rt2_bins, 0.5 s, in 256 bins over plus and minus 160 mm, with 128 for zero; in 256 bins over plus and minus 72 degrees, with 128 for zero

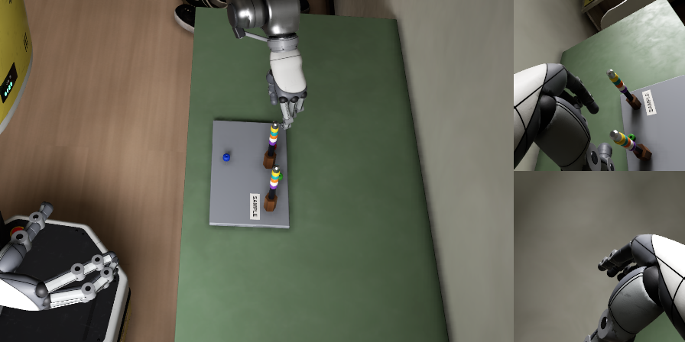R 362 -419 558, 54 84 7, 84 -54 -4, 104, tips 9 -10 133, 25 112 135, 7 113 135, -11 113 131. L 619 162 195, -2 1 -100, -44 90 2, 27, tips 15 -23 122, 16 -86 128, 6 -47 80, -11 -44 71. Base. Camera 586 -930 1444, 0 60 -80, 99 11 9

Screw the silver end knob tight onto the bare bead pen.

0 128 128 128 128 128 128 0 128 128 128 128 128 128 128 128 128 128 128 128 126 128 128 128 128 229 214 128 127 127 129 138 127 128 128 128 128 128 128 128 128 128
